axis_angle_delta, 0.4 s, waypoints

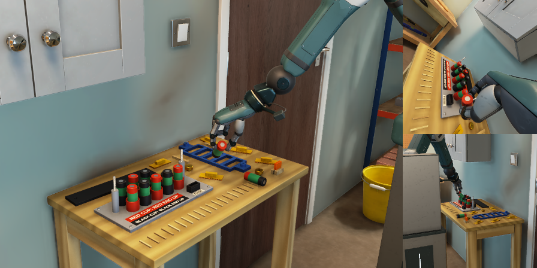R 452 -435 145, 4 -22 -97, 76 -63 17, 10, tips 15 30 124, 16 65 125, 7 44 64. Base. Camera 1378 305 628, -70 -62 -35, -67 75 2

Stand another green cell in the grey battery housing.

position: 6.5 -8.5 0.2; rotation: 0.49 -0.50 -0.72 29.6; gripper: 0.0; thumb: 0.1 1.3 -0.3; index: 0.2 -1.3 -0.4; middle: 0.0 0.1 -0.1
base: 0.0 0.0 0.0
